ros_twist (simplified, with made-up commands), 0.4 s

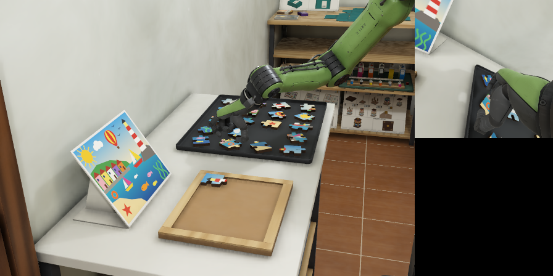R 427 -456 39, 0 -4 -100, 33 -94 4, 30, tips 16 16 107, 16 78 108, 6 43 74, -10 40 66. Base. Camera 1218 577 623, -52 -75 -40, -81 58 -3

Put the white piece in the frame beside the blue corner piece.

twist: {linear: {x: -0.001, y: -0.001, z: 0.000}, angular: {x: 0.00, y: 0.00, z: -0.01}}
gripper: {position: 0.030}
thumb: {thumb_x: 0.000, thumb_y: 0.000, thumb_z: 0.000}
index: {index_x: 0.000, index_y: 0.000, index_z: 0.000}
middle: {middle_x: 0.000, middle_y: 0.000, middle_z: 0.000}
ring: {ring_x: 0.000, ring_y: 0.000, ring_z: 0.000}
cmd_vel: {linear: {x: 0.000, y: 0.000}, angular: {z: -0.593}}
